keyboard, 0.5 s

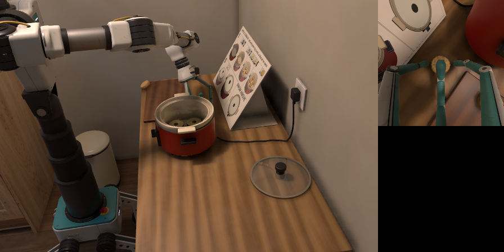R -15 800 1218, 31 88 -37, -95 23 -23, 76, tips 0 -45 199, 39 22 200, 38 -22 122. Camera 807, -5 58 81, 100 9 0

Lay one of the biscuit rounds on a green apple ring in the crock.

> x29 thumb 0 9 1 index -8 -5 0
